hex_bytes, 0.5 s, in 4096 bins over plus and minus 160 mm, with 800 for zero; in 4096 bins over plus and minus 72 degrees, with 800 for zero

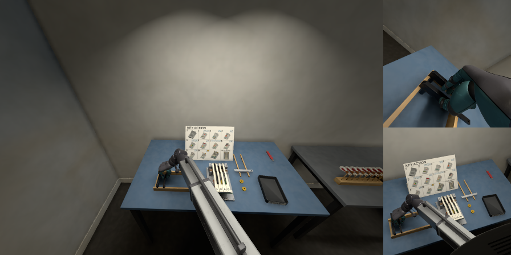R -187 793 562, -3 100 -1, -100 -3 -1, 15, tips 15 33 122, 23 62 123, 7 63 123, -8 29 73, -18 31 65. Base. Camera 872, 0 56 83, 100 0 0

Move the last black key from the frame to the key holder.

8155275618118097FFD8C80080080080080080080080080080280E8347FE80D847800800800
